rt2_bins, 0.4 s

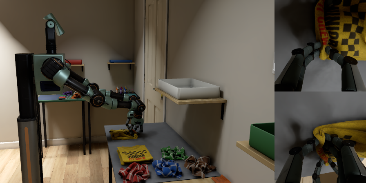R 607 -43 785, -5 24 -97, -98 16 9, 4, tips 0 -9 146, 12 14 147, -12 10 148. L 614 72 783, -5 -23 -97, -100 5 4, 9, tips 0 20 146, 12 -5 148, -12 -6 148. Base. Camera 193 -1682 1413, 25 95 -18, 97 -25 1

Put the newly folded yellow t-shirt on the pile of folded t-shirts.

0 128 128 128 128 128 128 255 128 134 124 128 123 125 128 123 125 128 128 128 128 128 128 255 128 107 117 128 144 120 128 144 119 128 128 128
